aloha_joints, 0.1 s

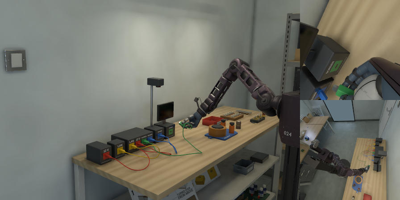R joints 29 130 -99 107 -95 -20 -10, 194 -624 99, 96 -14 -22, -26 -43 -86, 8, tips 12 28 104, 20 48 105, 5 49 105, -9 35 48, -18 35 43. Torso joints 573. Base. Camera 1342 608 574, -58 -79 -20, -81 59 1
[0.505, 2.270, -1.735, 1.863, -1.652, -0.355, -0.167, 0.10, 0.012, 0.028, 0.104, 0.020, 0.048, 0.105, 0.005, 0.049, 0.105, -0.009, 0.035, 0.048, -0.018, 0.035, 0.043, 0.573, 0.000, 0.000, 0.000]

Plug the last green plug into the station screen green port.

[0.448, 2.188, -1.794, 1.782, -1.830, -0.585, 0.227, 0.00, 0.013, 0.039, 0.101, 0.019, 0.043, 0.103, 0.005, 0.044, 0.103, -0.009, 0.035, 0.047, -0.018, 0.035, 0.043, 0.574, 0.000, 0.000, 0.000]
